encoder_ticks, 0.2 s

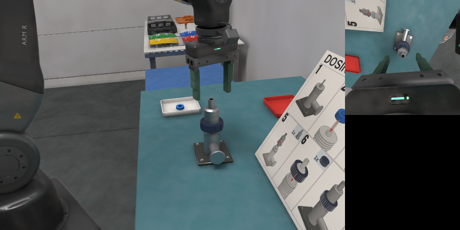R joints 7 25 86 0 69 99, 507 -120 183, 0 0 -100, -96 28 0, 74. Torso joints 441. Camera 16 -578 461, 56 70 -45, 76 -65 -7
2129,2335,3021,2051,2835,3177,74,441

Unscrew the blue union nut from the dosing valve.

2128,2341,3028,2051,2822,3257,74,441
